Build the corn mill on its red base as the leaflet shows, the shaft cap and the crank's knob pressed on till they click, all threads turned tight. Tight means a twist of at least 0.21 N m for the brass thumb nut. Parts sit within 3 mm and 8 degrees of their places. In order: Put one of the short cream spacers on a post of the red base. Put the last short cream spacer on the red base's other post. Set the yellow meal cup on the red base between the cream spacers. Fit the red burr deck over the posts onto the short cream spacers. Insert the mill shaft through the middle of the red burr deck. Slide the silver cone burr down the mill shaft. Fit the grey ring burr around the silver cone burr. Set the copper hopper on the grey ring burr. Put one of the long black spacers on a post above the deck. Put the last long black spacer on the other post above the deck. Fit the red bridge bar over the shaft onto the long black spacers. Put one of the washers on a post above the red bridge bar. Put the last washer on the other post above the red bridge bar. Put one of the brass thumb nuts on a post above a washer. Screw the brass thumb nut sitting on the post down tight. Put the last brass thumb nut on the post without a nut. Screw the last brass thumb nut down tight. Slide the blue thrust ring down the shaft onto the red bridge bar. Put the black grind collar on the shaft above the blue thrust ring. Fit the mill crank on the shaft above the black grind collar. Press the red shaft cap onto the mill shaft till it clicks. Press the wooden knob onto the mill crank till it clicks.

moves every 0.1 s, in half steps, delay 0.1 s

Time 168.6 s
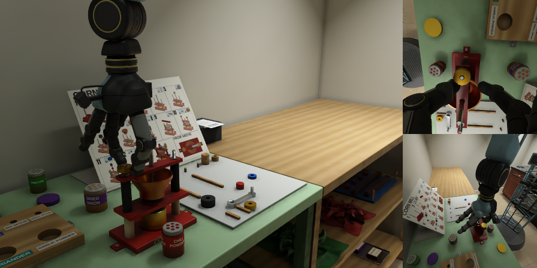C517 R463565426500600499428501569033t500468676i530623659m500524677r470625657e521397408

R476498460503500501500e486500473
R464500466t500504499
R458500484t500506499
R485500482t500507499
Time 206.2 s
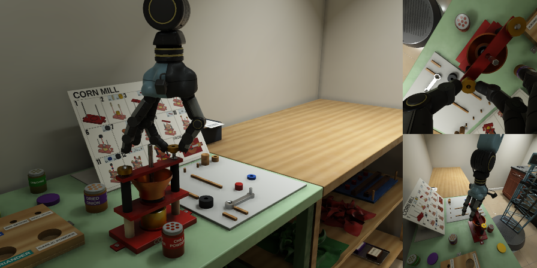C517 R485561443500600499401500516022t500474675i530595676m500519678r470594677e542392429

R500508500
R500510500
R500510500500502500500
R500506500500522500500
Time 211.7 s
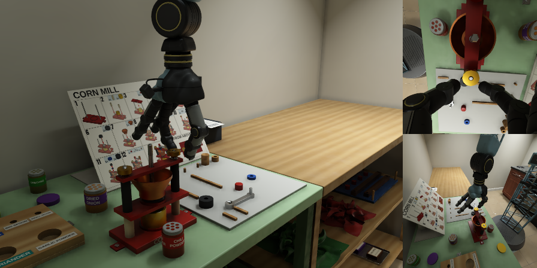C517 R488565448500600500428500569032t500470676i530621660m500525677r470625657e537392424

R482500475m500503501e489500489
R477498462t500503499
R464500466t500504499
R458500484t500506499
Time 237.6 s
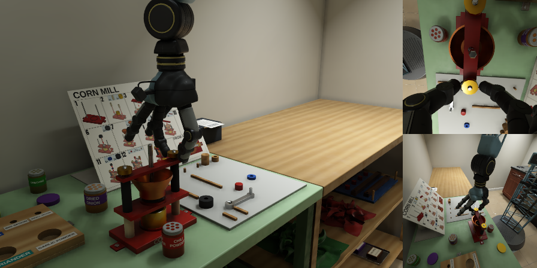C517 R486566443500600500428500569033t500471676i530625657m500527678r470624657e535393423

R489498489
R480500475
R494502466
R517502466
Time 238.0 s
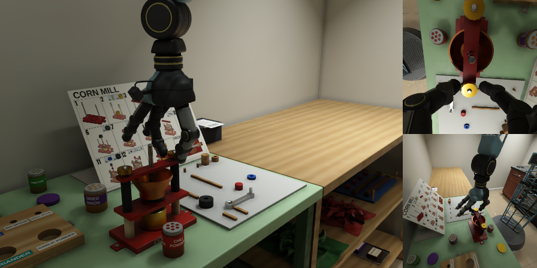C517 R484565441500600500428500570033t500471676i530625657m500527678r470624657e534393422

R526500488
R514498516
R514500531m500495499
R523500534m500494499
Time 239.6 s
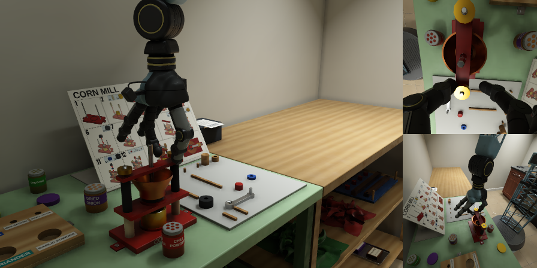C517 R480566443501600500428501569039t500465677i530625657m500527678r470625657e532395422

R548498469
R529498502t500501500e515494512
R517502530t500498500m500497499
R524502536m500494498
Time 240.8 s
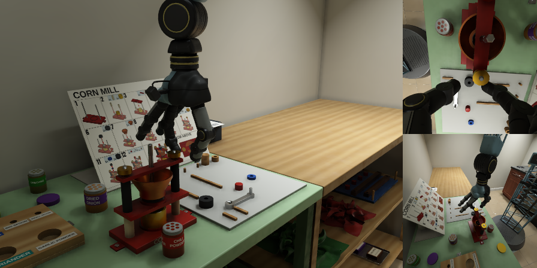C517 R493565443499600500428499570038t500471675i530625657m500532679r470625657e537391424

R461500538m500487497
R448500545m500489497
R463500516m500500501
R482500481m500506502
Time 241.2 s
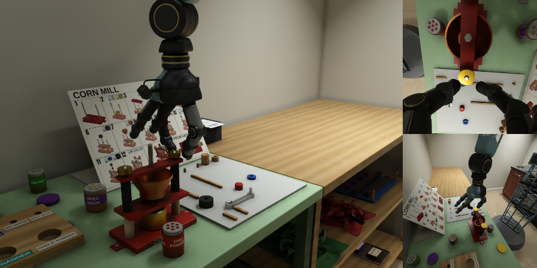C517 R487565449500600500428500569027t500470676i530625657m500520676r470625657e537394427

R476498464t500504500m500507502
R465500468t500505500m500505501
R457502482t500507499
R479500482t500509498
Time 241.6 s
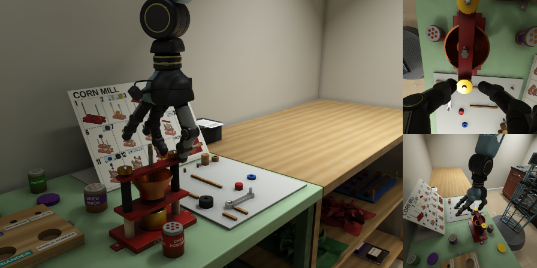C517 R483565444500600500428500569038t500465677i530625657m500526678r470625657e534395424

R525498463t500509498m500501500
R551498460t500509498
R541500483t500502500
R517500517t500498500
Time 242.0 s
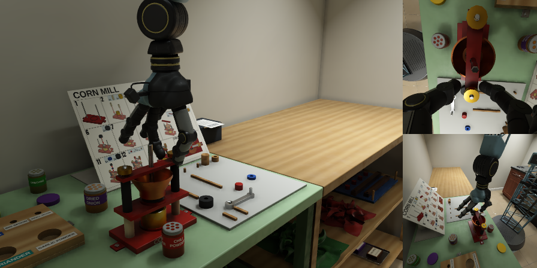C517 R485565438500600500428500569032t500473675i530625657m500528678r470625657e533392420

R520502535m500495499
R531500531m500494499
R536498516m500493498
R517500517m500491498
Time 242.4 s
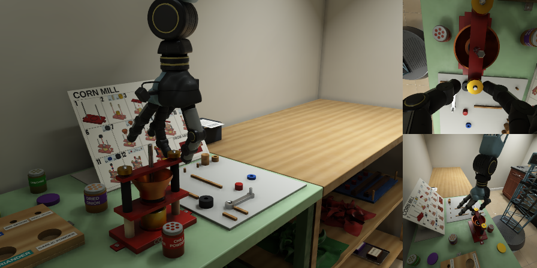C517 R489565442500600500428500569038t500471676i530625657m500533679r470625657e535392423

R477500543
R455500546m500491498e502528527
R464500518m500498499
R482502479m500502500
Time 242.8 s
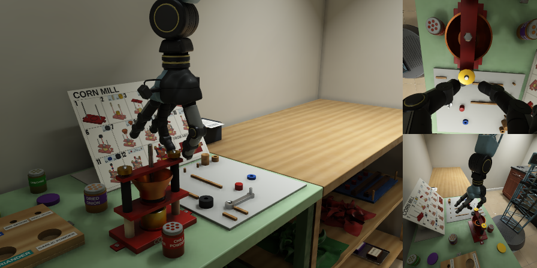C517 R487565449500600500428500569031t500470676i530625657m500525677r470625657e537394427

R477498462t500503500m500504501
R463500463
R456500478t500505500
R470500488t500508498
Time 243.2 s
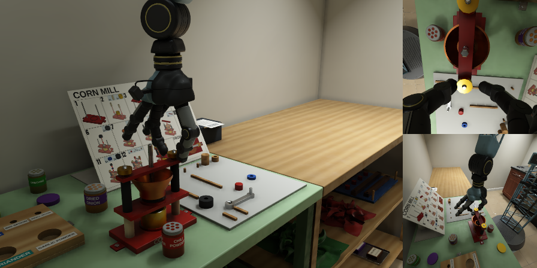C517 R483565444500600500428500569039t500465677i530625657m500527678r470625657e534395424

R504500482t500508498
R528498483t500508498
R537498503
R530500519500486500500t500499500
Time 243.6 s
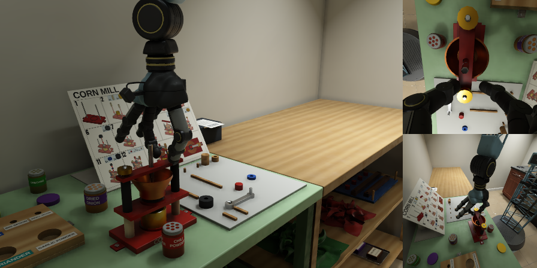C517 R482566440500600500428500569033t500472676i530625657m500527678r470625657e533394421

R517502517500456500500
R504502505500432500500t500497501
R500500500500422500500
R500500500500420500500
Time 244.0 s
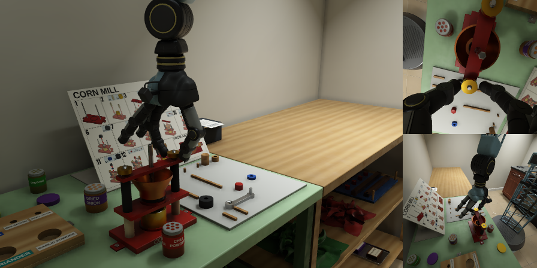C517 R486566443500600500413500549033t500471676i530625657m500527678r470625657e537394426

R503500501499420498500e529512538
R500500500500434500500
R500500500500464500500
hold
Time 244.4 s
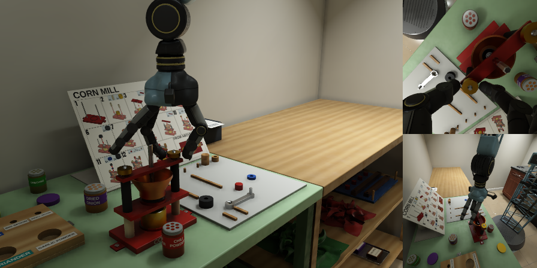C517 R486566443500600500400500497034t500470676i530625657m500527678r470625657e542396433

hold
hold
Rt500502500m500499500
Rt500506500m500495500
hold
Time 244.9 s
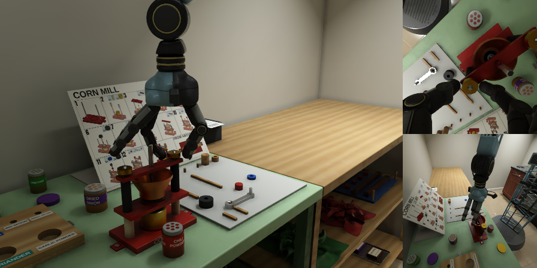C517 R486566443500600500400500493034t500470676i530625657m500527678r470625657e542396433

Rt500506500m500500501
Rt500503499i500499501m500495498r500499501
Rt500513495i500495504m500479492r500495505
Rt500521490i500493506m500466484r500493506
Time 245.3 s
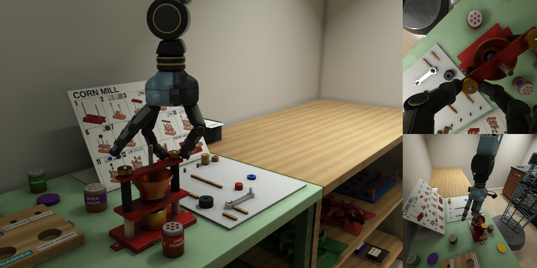C517 R486566443500600500400500493027t500476676i530624657m500525678r470624657e542396433

Rt500525488i500492506m500460480r500493506
R501498497500502500500t500528486i500492506m500455475r500492506
R499498496500516500500t500531484i500492506m500451470r500492506
R498498494499536498500i500492505r500492506
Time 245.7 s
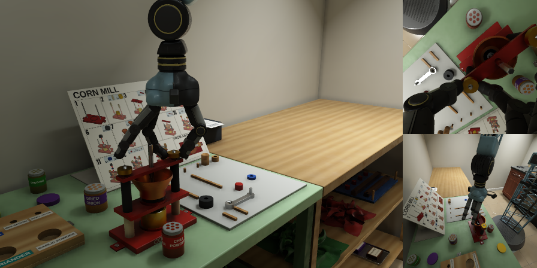C517 R486566444499600501400499495022t500478675i530614665m500523678r470615665e542396433

R498498494499548498500i500492505m500452471r500492505
R498498494499552498500i500492505m500453473r500493505
R497496497500552500500i500492505m500453472r500495503
R497496497500552500500t500531484i500492505r500496502
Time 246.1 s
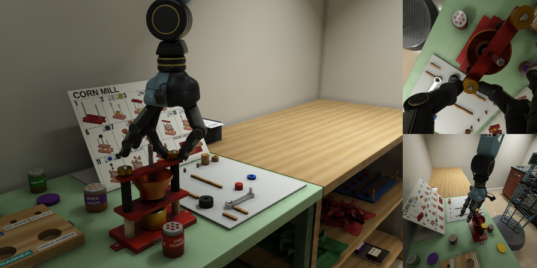C517 R486566443500600500404500527021t500478675i530605671m500522677r470606671e539395430

R497498497500552500500i500493504m500452471r500500499
R496498495500552500500r500498501
R496496495500554500500i500498501r500495502
R493498494498554501500
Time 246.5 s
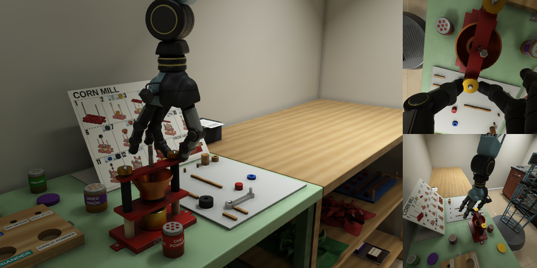C517 R487566444500600501419500559019t500478674i530597676m500521676r470603673e536394425

R492498490498554501500i500499500m500455473r500496502
R490496491500550500500t500530485m500457475r500495502
R488496490500534500500
R485496488t500529486i500498500r500497501
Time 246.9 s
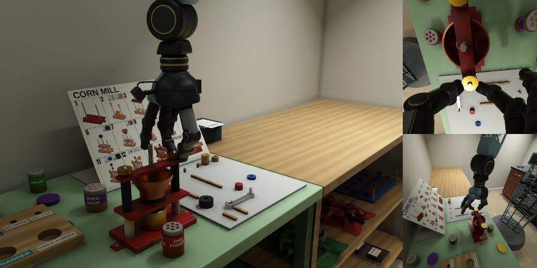C517 R488566444501600500444500583018t500478674i530596676m500519676r470596676e533393422

R486496490t500528486m500458476
hold
hold
R486496490501504502500t500516493m500475489
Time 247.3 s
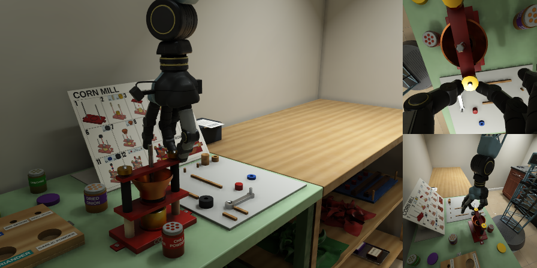C517 R488566444501600500446500584018t500478674i530594676m500519676r470594676e533393421

Rt500502499m500497499
Rt500499500m500500501
R486498490m500500499
Rt500501499m500499499
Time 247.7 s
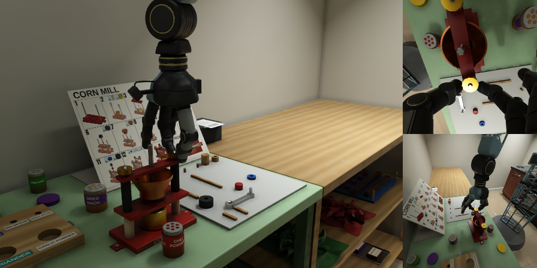C517 R487566443500600501447500585025t500475675i530594676m500523677r470594676e532393420

Rt500501499
Rt500499499i500502499m500500499r500502499
R500498500
Rt500499500
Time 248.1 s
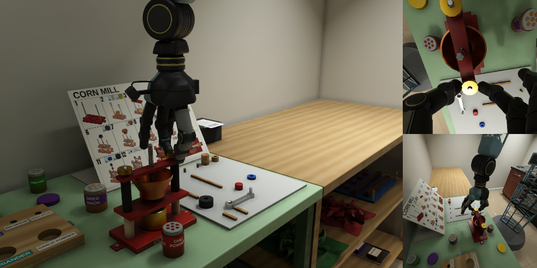C517 R486566443500600500447500585027t500474675i530595676m500524677r470595676e532393420

hold
R500500500
Rm500499500e505502509
hold
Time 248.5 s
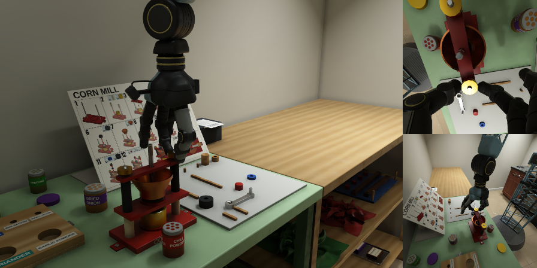C517 R486566443500600500447500585028t500473675i530595675m500524676r470596675e532393420

hold
hold
Rt500501500
hold
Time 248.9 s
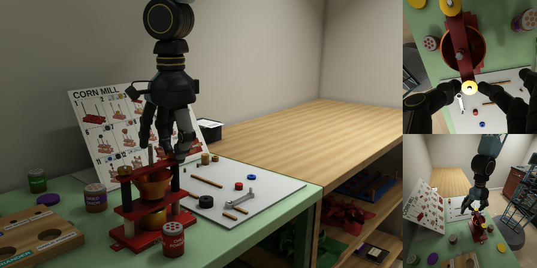C517 R486566443500600500447500585027t500473675i530595675m500524676r470596675e533393421

hold
Rt500503500i500528482m500496500r500528482
Rt500517495i500523487m500475491r500523486
Rt500529487i500510495m500458478r500509495
Rt500533484i500493505m500453472r500492505
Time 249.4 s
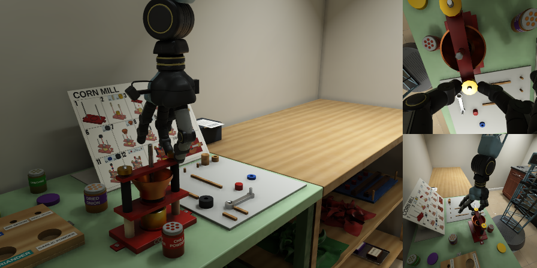C517 R486566443500600500447500585023t500475675i530615664m500521676r470616664e533393421

R500500500500490500500t500534483i500492506m500452471r500492505
R500498500500474500500i500492505r500492505
R500498500500458500500i500492505r500492505
R500500500500452500500i500492505r500492505
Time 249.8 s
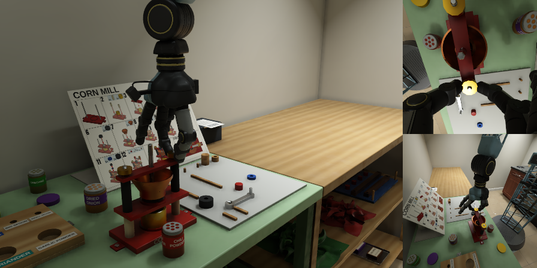C517 R486566443500600500441500581021t500476674i530609669m500521676r470608669e533393422

R500498500500450500500i500492504r500492504
R500498500500452500500r500493504
R501500502500452500500
R500498500499452498500i500496502r500496502
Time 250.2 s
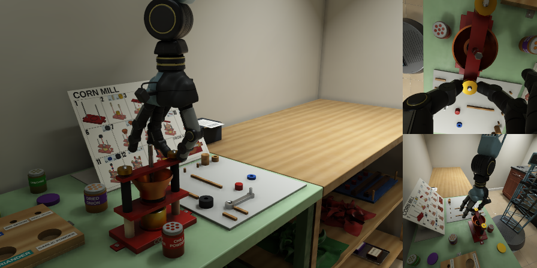C517 R486566443500600501418499558021t500476674i530599675m500520676r470598675e536394425

R500498500499460498500
R500500500500478500500
hold
hold
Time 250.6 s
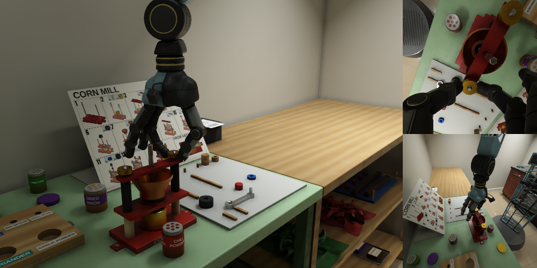C517 R486566443500600500406500535021t500476674i530595676m500520676r470594677e538394428

Rt500527488m500460479
Rt500511496m500483494
Rt500499500m500499500
Rm500501500
hold
Rt500500499
Rm500500499
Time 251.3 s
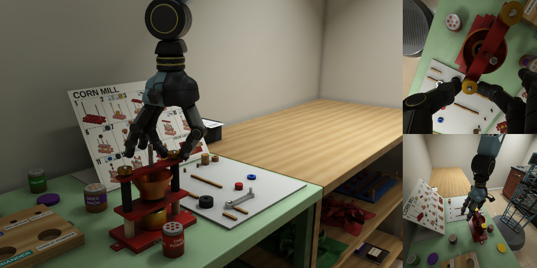C517 R486566443500600501406500534026t500473674i530595677m500523676r470594677e538394428

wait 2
R500498500
Rm500499500
R500498500500512500500
R500500500498526501500
R500500500500540500500t500500501
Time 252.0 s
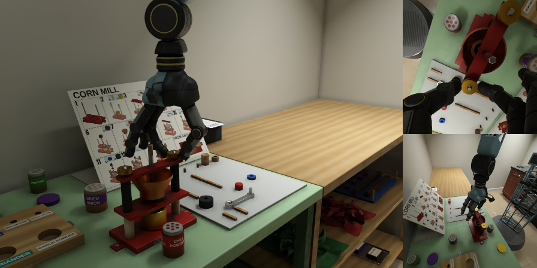C517 R486566443500600500408500539027t500473674i530595677m500523676r470594677e538394428

R500500500500548500500
R499498498500544500500
R502498499500536500500t500501500
R502498499500522500500
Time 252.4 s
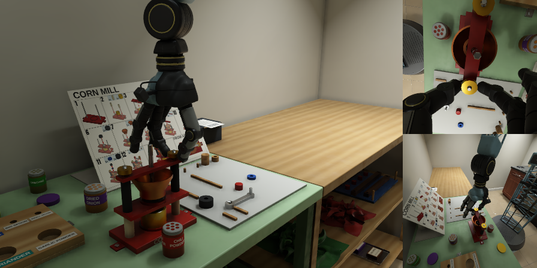C517 R486566443500600500424500565027t500473675i530595677m500523676r470594677e536394424

Rm500499500
R500500500t500501499
Rm500498500
Rt500501499
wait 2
Rm500497499
hold
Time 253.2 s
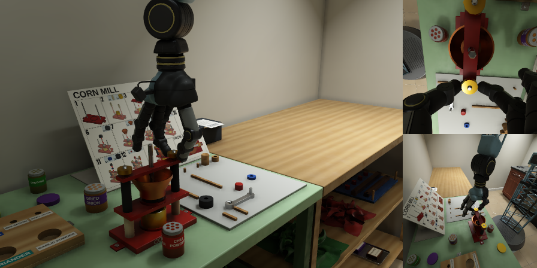C517 R486565443500600500428500570027t500473674i530595677m500524677r470594677e535393423

R506498504
R517500517
R530500517t500502499
R538500499t500501500
R525498480t500499501i500514493m500503501r500514493
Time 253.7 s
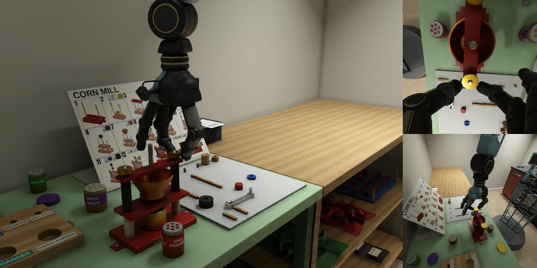C517 R489566445500600500428500570025t500474674i530595677m500522676r470594677e536393425

R499500479t500498501i500516491m500504501r500516492
R474500482t500498501i500512493m500502501
R463502475
R468502465r500501499
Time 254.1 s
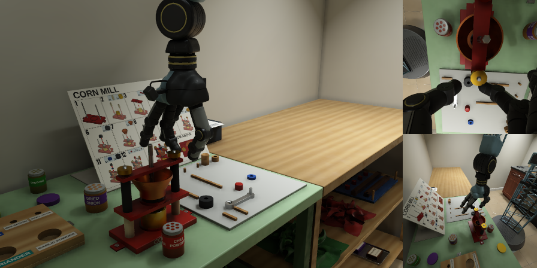C517 R491565443500600500429500570031t500473675i530609669m500527677r470609669e536392423

R482500458m500494499r500501499
R482500479m500491498r500500499
R459500522m500490497e496522517
R451500546m500490497
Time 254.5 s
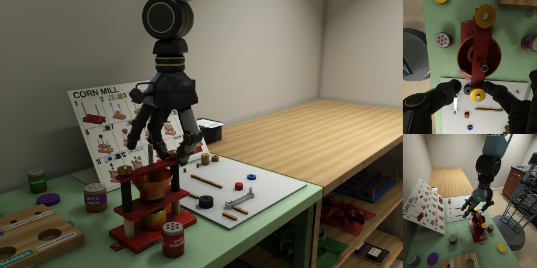C517 R485565437500600500428500569035t500472675i530610668m500530679r470610668e532392419

R482500537i500505496m500499500r500505497
R520500518t500499500i500508494m500503501r500508494
R537498525t500503500r500507495
R531500538
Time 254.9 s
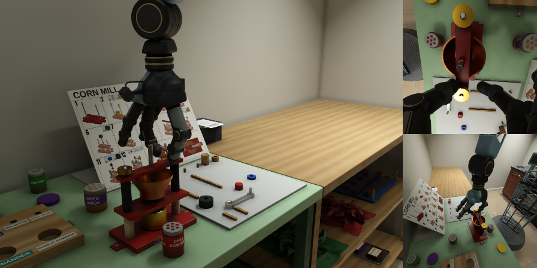C517 R481565442500600500428500570033t500468676i530614665m500524677r470614665e533395423

R517502547t500506499
R517500523t500508498
R538500477t500509498
R543500450t500508498
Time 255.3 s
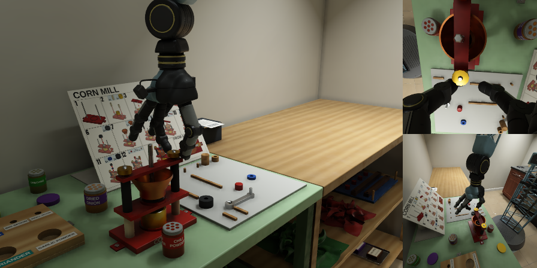C517 R486566449500600500428500570035t500468676i530617663m500526677r470618662e537395427

R517498460t500501500i500503498m500501501r500502499
R482498481t500498501i500504497r500504497
R467502480t500497501
R473502467m500495499
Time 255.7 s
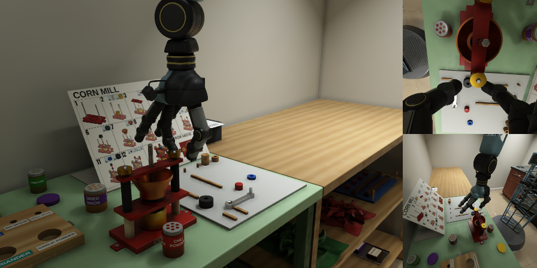C517 R490565443500600500428499570035t500473675i530620661m500531679r470621660e536392423

R485498461i500501499m500494498
R482500479m500492498
R457500522m500490498
R451500546m500491498
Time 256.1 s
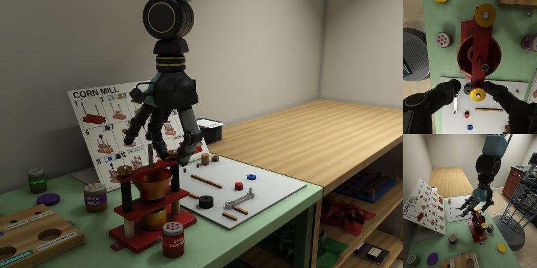C517 R486565437500600500428500570037t500471676i530622660m500531679r470619662e533392420

R482500537i500501499m500499500r500503497
R520500518i500502499m500503501r500505496
R536498523
R531500538t500504499
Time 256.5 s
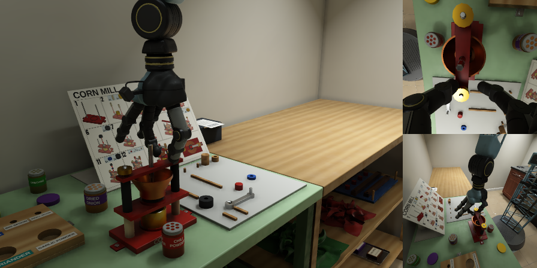C517 R481565443500600500428500570034t500467677i530623658m500525678r470619662e533395423

R516502543t500506499m500501500
R517500523t500507498
R538500477t500509498
R544500452t500508498
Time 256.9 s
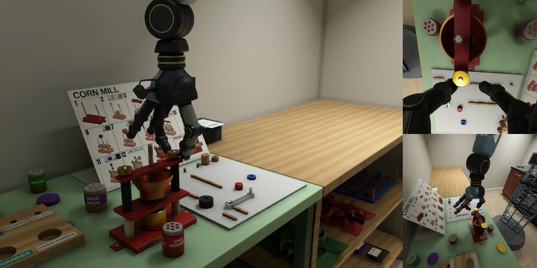C517 R486566449500600500428500570037t500467677i530624658m500527678r470622659e537395427

R517498460t500502500r500502498
R482498481t500498501i500501499r500503497
R469502480e488508492
R474502469m500495499
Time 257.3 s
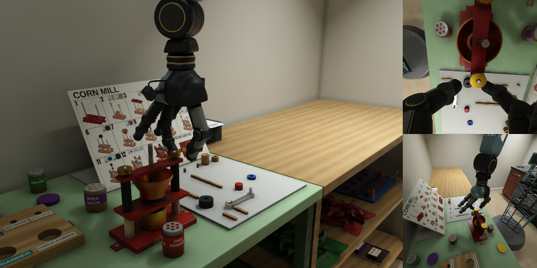C517 R490565443500600500428499570036t500473675i530624658m500531679r470622659e536392423

R486498463m500494499
R488498473t500499500m500492498
R481500501m500490498
R481502524m500490498
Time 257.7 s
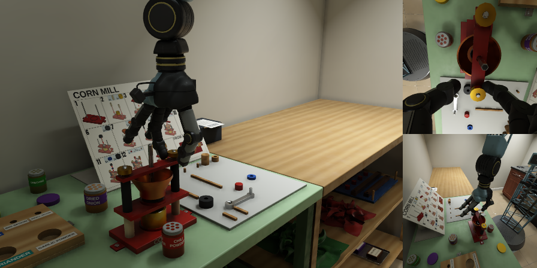C517 R486565437500600500428500570038t500471676i530625657m500532679r470622659e533392420

R501500536m500495499
R516500530m500501500
Rm500504501
R505500502
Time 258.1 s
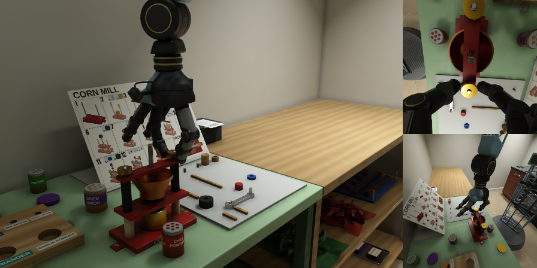C517 R485565443500600500428500570030t500471676i530625657m500524677r470622659e535393423

hold
hold
Rr500504496
hold
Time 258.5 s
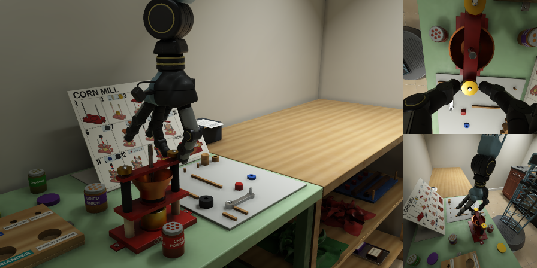C517 R486566443500600500428500569033t500471676i530625657m500527678r470622659e535393423

hold
R497498499
R487498488
R480500475
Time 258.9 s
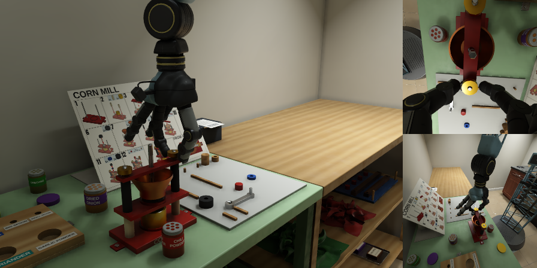C517 R486565443500600500428500570033t500471676i530625657m500527678r470622659e535393423

R495502463
R520500467
R524498491
R515498518
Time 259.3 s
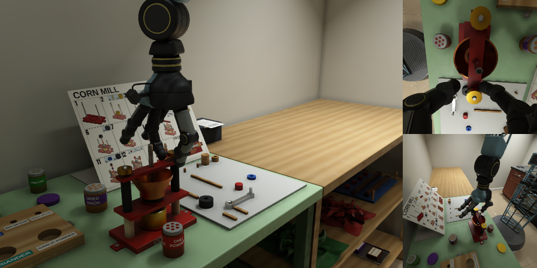C517 R485566437500600500428500570034t500471676i530625657m500528678r470622659e533392420

R514502533
R525502533m500494498
R536500521m500493498
R531500514m500492498
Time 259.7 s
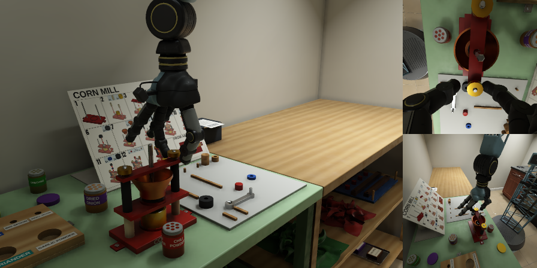C517 R488565441500600500428500569039t500471676i530625657m500532679r470622659e535392422

R495500532m500491498
R459500550m500490498
R456500531m500496499
R476500494m500502500
